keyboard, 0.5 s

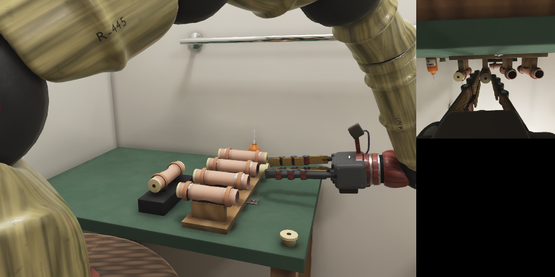R 143 272 737, -93 12 36, -36 1 -93, 28. Camera 336, -1 26 97, 100 2 0

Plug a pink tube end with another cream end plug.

> a8 w3 x8
